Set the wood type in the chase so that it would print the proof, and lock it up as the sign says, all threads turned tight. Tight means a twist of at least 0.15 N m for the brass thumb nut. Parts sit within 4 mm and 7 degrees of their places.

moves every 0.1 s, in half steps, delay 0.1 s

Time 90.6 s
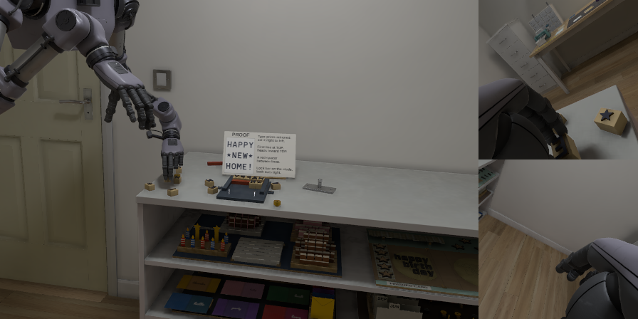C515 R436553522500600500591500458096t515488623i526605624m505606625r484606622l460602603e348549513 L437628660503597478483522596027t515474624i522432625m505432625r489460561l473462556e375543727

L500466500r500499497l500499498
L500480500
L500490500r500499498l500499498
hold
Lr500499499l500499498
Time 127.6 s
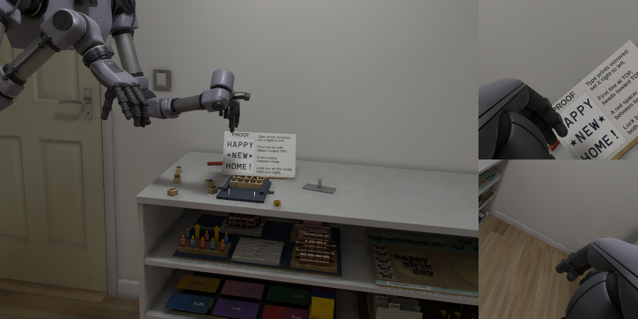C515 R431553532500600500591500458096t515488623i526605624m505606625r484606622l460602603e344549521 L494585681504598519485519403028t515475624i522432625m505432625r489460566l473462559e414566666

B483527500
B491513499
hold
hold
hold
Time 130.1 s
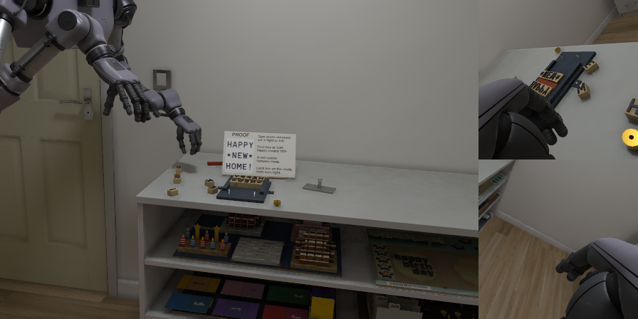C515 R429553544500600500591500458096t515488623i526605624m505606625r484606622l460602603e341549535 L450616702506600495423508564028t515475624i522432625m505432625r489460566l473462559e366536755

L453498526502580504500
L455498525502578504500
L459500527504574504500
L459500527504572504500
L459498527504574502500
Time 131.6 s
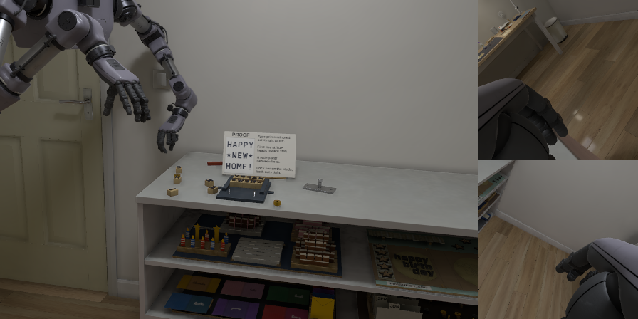C515 R429553544500600500591500458096t515488623i526605624m505606625r484606622l460602603e341549535 L430620720500600500551500586028t515475624i522432625m505432625r489460566l473462559e405509772

L597512535500460500500
L607504540500456500500
L607500542502456498500
L609504540502454498500
L609508540500454500500
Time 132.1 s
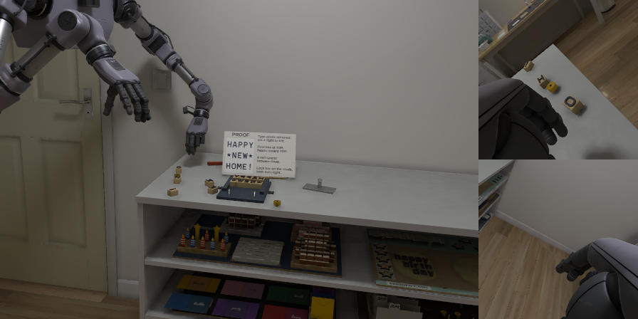C515 R429553544500600500591500458096t515488623i526605624m505606625r484606622l460602603e341549535 L456622730500600500516500599028t515475624i522432625m505432625r489460566l473462559e408516769

L603514539500456500500
L595526536502460498500
L574530528502470498500
L548524517502480500500
L527514511502488500500
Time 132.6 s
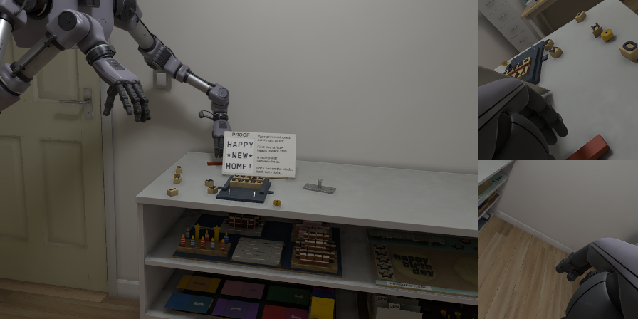C515 R429553543500600500591500458096t515488623i526605624m505606625r484606622l460602603e341550535 L480627739499600499482501598028t515475624i522432625m505432625r489460566l473462559e413531759

hold
hold
L500500500
hold
hold
L500506498500500498500
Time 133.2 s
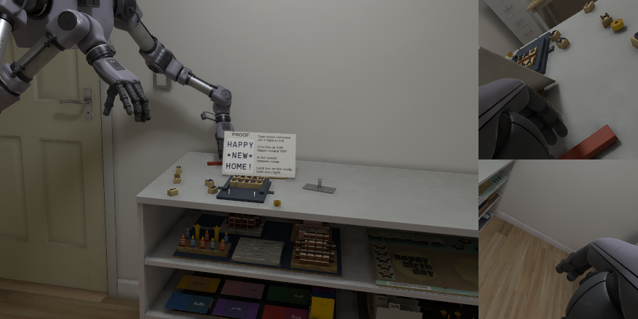C515 R429553544500600500591500458096t515488623i526605624m505606625r484606622l460602603e341549535 L482629740499600500479500598028t515475624i522432625m505432625r489460566l473462559e415534757

L500512500
L500520500
L502524500
L500526498
L500522500t500497500i500502500m500503500
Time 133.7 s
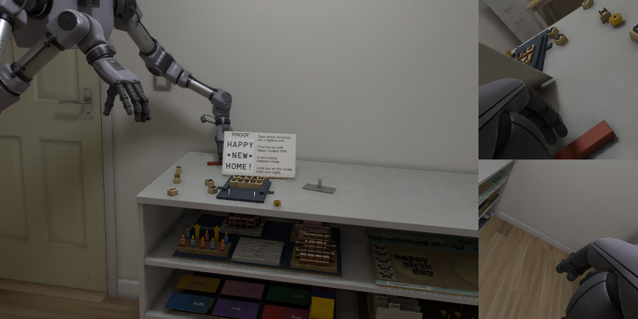C515 R429553544500600500591500458096t515488623i526605624m505606625r484606622l460602603e341549535 L482632740500600500479500598028t515475624i522432625m505432625r489460566l473462559e416537754

L500516500t500495500i500504500m500505500
L500510500i500504500
Lt500496500i500504500m500505500
Lt499496500i500504500m500505500
Lt499496500i500504500m500505500
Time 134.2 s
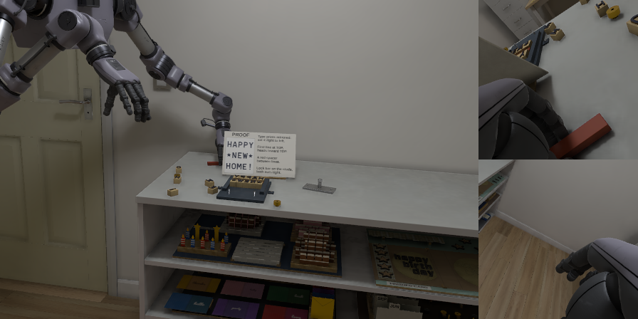C515 R429553544500600500591500458096t515488623i526605624m505606625r484606622l460602603e341549535 L482636740500600500479500598019t516470624i522436625m505437625r489460566l473462559e417540751

Lt499495500i500504500m500505500
L496498496500502500500t499499500i500504500m500499500
L485490492500506500500t499497499i500501500m500501499
L466472488500514498500t501492498i500502499m500504498l500500499
L442448482500524498500t502487496i500504498m500507497r500500497l500500497
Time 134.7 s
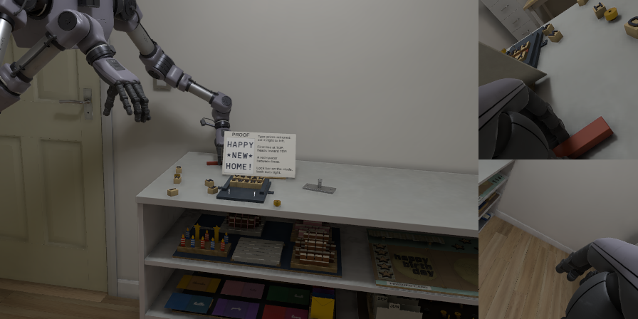C515 R429553543500600500591500458096t515488623i526605624m505606625r484606622l460602603e341550535 L481635739500600500481500598015t515470625i522440626m505440626r489460566l473462559e415539752

L418430473500534500500t502485496i500506498m500508497
L403426465500540502500r500500497l500500498
L393434458498544502500r500500497l500500498
L388456456498546502500r500500497l500500498
L388474456498546502500r500500497l500500498
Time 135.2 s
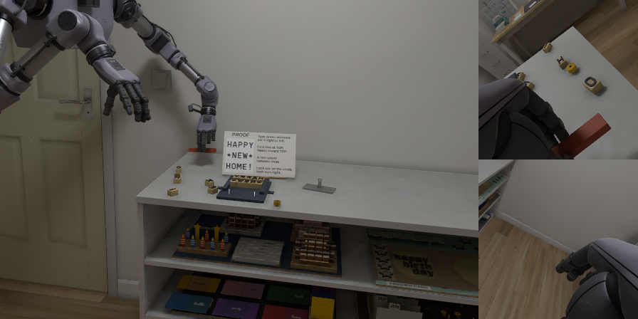C515 R429553544500600500591500458096t515488623i526605624m505606625r484606622l460602603e341549535 L460619732501600501511499599012t516468625i522440625m505441625r489460562l473462556e412511770

L391490460498546502500
L393496462498544502500r500499497l500499498
L405500464500540502500
L426500472500530502500
L450500482500520502500i499507498r500499499l500499498
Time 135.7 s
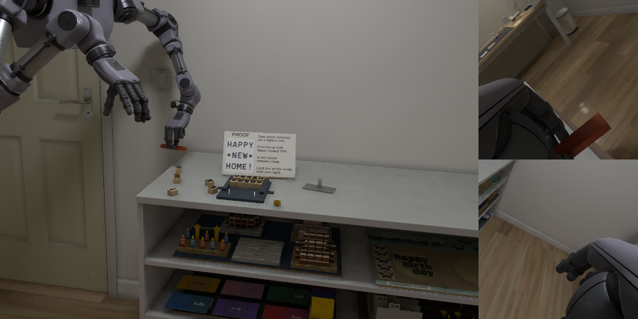C515 R429553544500600500591500458096t515488623i526605624m505606625r484606622l460602603e341549535 L432616721501600501549499587012t516468625i522440625m505441625r488459557l473461553e415500772

L477500489
L507502489500496500500
L534504484498480500500r500498499l500499499
L562504475498462500500
L584502464500448500500
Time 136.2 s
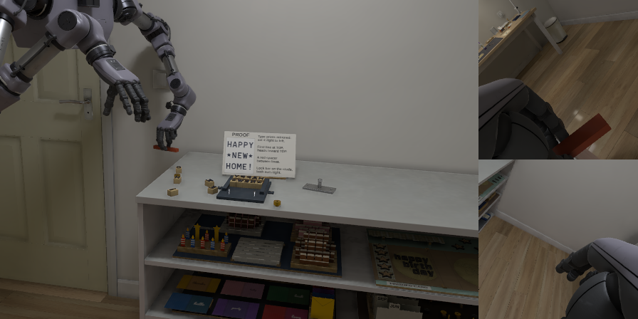C515 R429553544500600500591500458096t515488623i526605624m505606625r484606622l460602603e341549535 L429616717500600500551500586012t516468625i522440625m505441625r488458556l472460551e408505773

L602500456500436500500
L611500453500432498500
L615500453500430498500
L613500451500428498500
L613498451500428498500
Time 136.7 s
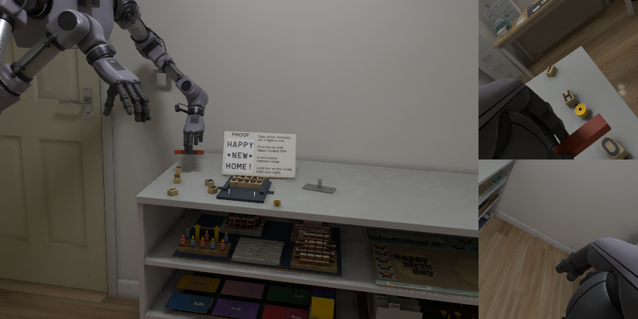C515 R429553544500600500591500458096t515488623i526605624m505606625r484606622l460602603e341550535 L455616706500600500498500600012t516468625i522440625m505441625r488457556l472459550e401523767

L609500453500432498500
L598500459500440498500
L579500467502450498500
L554498478502466498500
L529500489502482498500
